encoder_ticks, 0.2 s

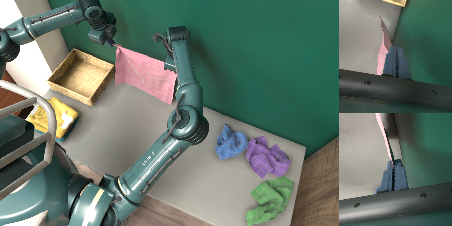R joints 122 26 -123 65 -60 76 -60, 608 -202 1082, 20 5 -98, 98 1 20, 2. L joints 109 13 -95 58 99 -88 -44, 605 71 1094, 21 -5 -98, 98 1 21, 2. Torso joints 371. Base. Camera -14 -397 1911, 46 15 -88, 39 -92 5
3436,2339,645,2790,1362,2912,1364,2,3285,2198,971,2713,3176,1043,1544,2,371,0,0,2048

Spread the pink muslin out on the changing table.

3437,2342,643,2799,1353,2895,1370,0,3282,2202,968,2724,3167,1056,1550,0,371,0,0,2048
